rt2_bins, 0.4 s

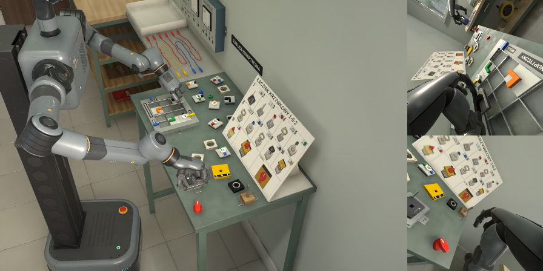R 541 -402 142, 17 -31 -93, 97 22 10, 39, tips 17 8 116, 27 84 117, 6 44 75, -13 40 67. L 471 195 55, 37 13 -92, -48 88 -7, 26, tips 17 -18 108, 27 -75 108, 6 -45 64, -14 -42 56. Camera 538 -1415 1292, 2 74 -67, 100 -4 -1

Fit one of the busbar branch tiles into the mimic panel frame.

0 128 128 128 128 128 128 152 128 128 128 128 128 128 128 128 128 128 128 128 128 129 126 129 128 127 228 128 128 128 128 128 128 128 128 128 128 128 128
